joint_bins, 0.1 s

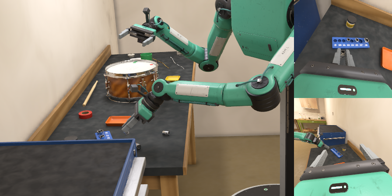R joints -11 37 36 128 -91 54 -44, 501 -406 332, 85 52 -11, 53 -81 25, 110. L joints 60 15 -78 80 -149 49 47, 734 -65 85, 63 -39 -67, -48 -88 6, 16. Torso joints 680. Camera 1454 1495 776, -44 -84 -32, -87 49 -8

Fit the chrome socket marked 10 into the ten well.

128 128 128 128 128 128 128 255 130 127 125 119 136 108 114 30 128
